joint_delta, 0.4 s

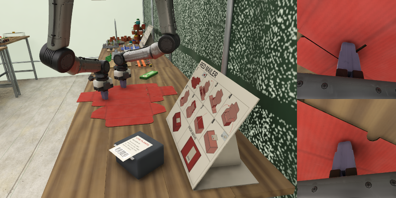R joints -12 7 -12 91 5 -77 24, 294 -212 815, 1 0 -100, -19 -98 0, 0. L joints 17 11 -79 81 20 -74 63, 252 -16 815, 0 -1 -100, -19 -98 1, 0. Torso joints 603. Base. Camera -653 741 1277, 57 -72 -39, -80 -60 -4

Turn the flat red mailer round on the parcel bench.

R457439519519437508611500 L544546463510550529374501 B500500500
